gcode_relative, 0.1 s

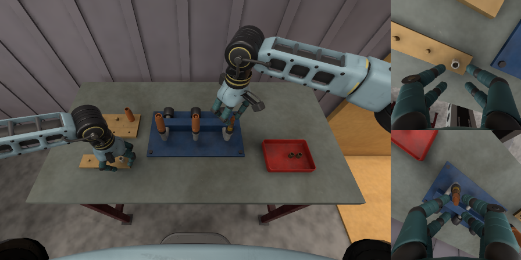R 472 -99 183, 0 0 -100, -61 79 0, 19, tips 18 -18 131, 19 18 131, -19 18 131, -19 -18 131. L 378 252 50, 0 0 -100, 39 -92 0, 35, tips 19 25 131, 19 -25 131, -19 -24 131, -19 25 131. Base. Head 0 57. Camera 124 1 631, 55 0 -84, 0 -100 0

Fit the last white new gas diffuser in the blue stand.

T1 G91 G1 X0.0 Y0.0 Z0.0 A0.0 B0.0 C-1.0 S18.9
